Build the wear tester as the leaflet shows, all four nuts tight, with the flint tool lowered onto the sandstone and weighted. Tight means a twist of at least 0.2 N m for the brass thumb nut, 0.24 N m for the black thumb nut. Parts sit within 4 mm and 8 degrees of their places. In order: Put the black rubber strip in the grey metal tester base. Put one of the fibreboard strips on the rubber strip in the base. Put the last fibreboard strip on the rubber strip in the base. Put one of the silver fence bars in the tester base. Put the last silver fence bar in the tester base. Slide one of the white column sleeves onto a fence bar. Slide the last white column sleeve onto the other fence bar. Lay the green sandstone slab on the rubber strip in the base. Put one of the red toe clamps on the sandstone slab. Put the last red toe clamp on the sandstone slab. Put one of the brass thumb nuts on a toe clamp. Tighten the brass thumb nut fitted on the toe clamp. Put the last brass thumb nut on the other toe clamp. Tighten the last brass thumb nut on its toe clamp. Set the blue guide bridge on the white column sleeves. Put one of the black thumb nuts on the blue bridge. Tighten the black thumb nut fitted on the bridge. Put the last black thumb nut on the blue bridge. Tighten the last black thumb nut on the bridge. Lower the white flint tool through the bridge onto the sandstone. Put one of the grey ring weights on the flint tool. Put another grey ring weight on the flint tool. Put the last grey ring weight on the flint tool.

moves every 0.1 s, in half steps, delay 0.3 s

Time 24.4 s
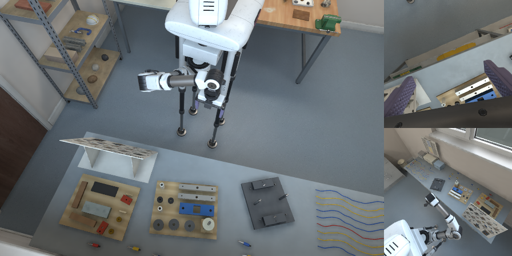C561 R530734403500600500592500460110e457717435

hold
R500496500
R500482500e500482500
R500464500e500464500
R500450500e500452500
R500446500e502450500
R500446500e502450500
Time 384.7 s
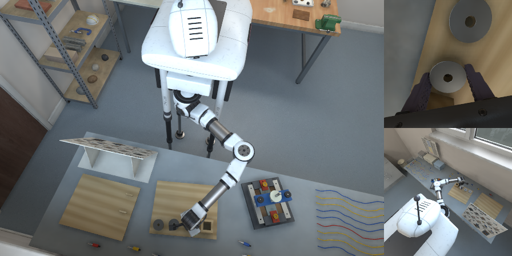C561 R507813284499600500452500588054e567735351

hold
R502472500
R504444501
R512412502
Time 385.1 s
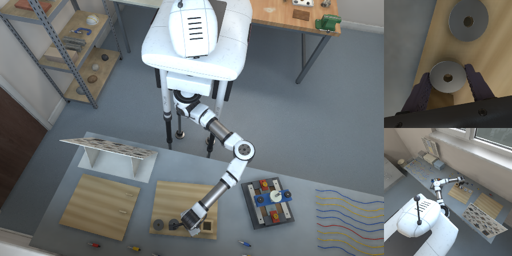C561 R507811284499600500452499588054e567734351

R523402506
R546416514e529466535
R568442519500502500500e539480547
R595456526
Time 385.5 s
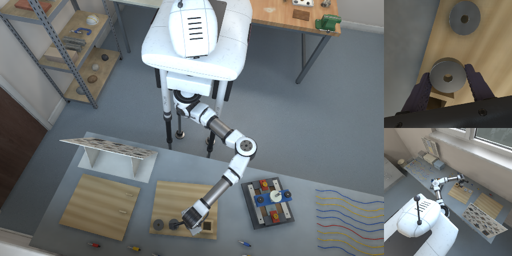C561 R509798285499600500452500588054e568729352

R614458531
R624456535500502500500
R626456535
R624456535502502500500
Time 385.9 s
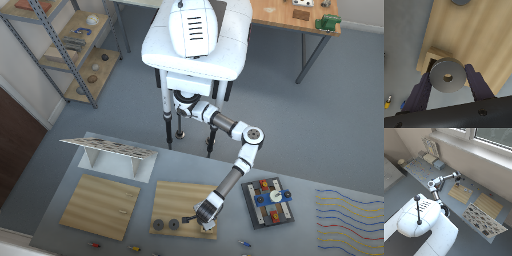C561 R525786289499600499453500588054e576723362

R624458535502502500500
R624456535
R624456535500502498500
R624456535
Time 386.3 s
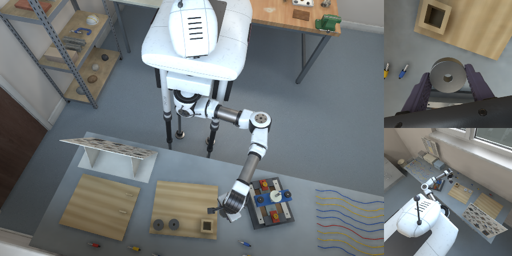C561 R551777296499600500454500589054e585719379

R624456535500502500500
R624456535500502500500
R624456535500502500500
R616458532
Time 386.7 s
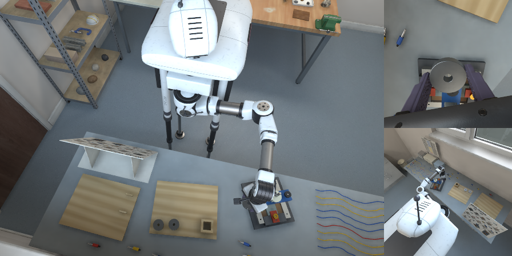C561 R577768303499600500456500590054e589717392

R605466530500502498500
R582490522
R558514516
R531530507
